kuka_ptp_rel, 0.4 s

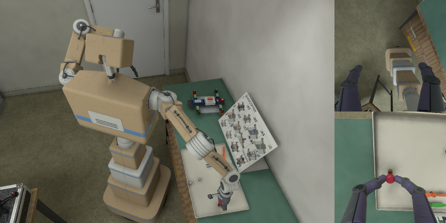R joints 82 136 -139 71 -38 22 4, -201 -660 57, 1 0 -100, 88 48 1, 15, tips 0 -16 146, 0 15 146. L joints 124 12 -118 100 -65 29 -94, 383 144 279, 0 0 -100, 0 -100 0, 126, tips 0 75 146, 0 -74 147. Torso joints 621. Base. Camera -699 -550 1293, 62 23 -75, 33 -94 -1

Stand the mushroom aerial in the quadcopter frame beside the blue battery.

R: PTP_REL {A1 -5.35, A2 2.19, A3 6.01, A4 6.67, A5 -1.88, A6 -1.53, A7 1.96}
R: GRIP(0.0)
L: PTP_REL {A1 -0.20, A2 0.04, A3 -0.07, A4 0.07, A5 0.11, A6 -0.23, A7 0.03}
SET_torso({t1 1.5})
